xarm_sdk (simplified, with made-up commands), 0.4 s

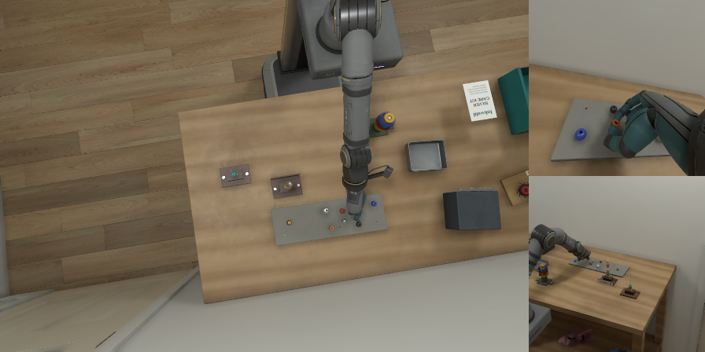R 615 -42 34, 22 40 -89, 88 -48 0, 4, tips 15 27 90, 16 49 92, 5 38 53. Base. Camera 579 -324 1011, -11 2 -99, 16 99 0
arm.set_servo_cartesian([614.7, -41.7, 33.9, 180.0, -26.9, 61.1])
arm.set_gripper_position(38)
arm.move_thumb(14.6, 26.9, 90.0)
arm.move_index(15.9, 48.7, 91.6)
arm.move_middle(5.3, 37.6, 53.2)
base.move(0.0, 0.0, 0.0)

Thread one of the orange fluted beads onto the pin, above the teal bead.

arm.set_servo_cartesian([587.0, -101.3, 109.6, 179.9, -26.8, 57.9])
arm.set_gripper_position(0)
arm.move_thumb(15.0, 32.8, 87.7)
arm.move_index(16.5, 43.3, 88.9)
arm.move_middle(5.3, 37.7, 53.0)
base.move(0.1, 0.2, 0.0)
